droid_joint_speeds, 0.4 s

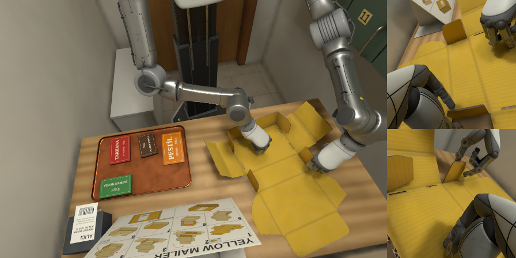R joints 22 14 -58 87 10 -55 38, 533 39 16, -8 7 -99, 86 51 -4, 0, tips 22 47 87, 19 50 134, 7 47 80, -11 43 72. L joints 42 21 -35 59 61 -72 -44, 679 185 58, -17 18 -97, -35 91 23, 14, tips 15 -29 134, 16 -72 136, 7 -47 80, -10 -43 72. Torso joints 866. Base. Camera 807 -281 751, -52 11 -85, 32 94 -7

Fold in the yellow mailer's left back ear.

[0.00, 0.00, 0.00, 0.00, 0.00, 0.00, 0.00, 1.00, 0.000, 0.000, 0.000, 0.000, 0.000, 0.000, 0.000, 0.000, 0.000, 0.000, 0.000, 0.000, 0.00, 0.00, 0.00, 0.00, 0.00, 0.00, 0.00, 0.95, 0.004, -0.016, 0.000, 0.003, 0.017, 0.000, 0.000, 0.000, 0.000, 0.000, 0.000, 0.000, 0.000, 0.000, 0.000, 0.000]
